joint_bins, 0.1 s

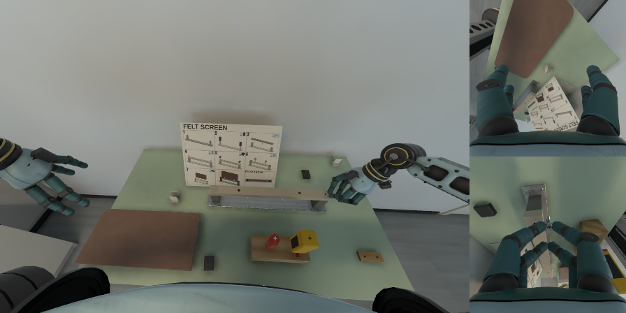R joints 80 84 -98 107 -79 69 23, 393 -346 157, -4 30 -95, -99 8 7, 7, tips 19 -10 131, 19 14 132, -19 7 131, -19 -7 131. L joints 116 115 -98 127 -82 101 50, 302 429 312, 10 -14 -98, 82 58 0, 112, tips 19 66 131, 19 -66 131, -19 -66 131, -19 66 131. Torso joints 764. Base. Camera 128 4 679, 63 3 -78, 5 -100 0

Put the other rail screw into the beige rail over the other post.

134 123 118 124 129 125 126 0 128 128 128 128 128 128 128 128 128 128 128 128 128 129 128 129 128 128 128 255 128 128 128 128 128 128 128 128 128 128 128 128 128 128 128 128
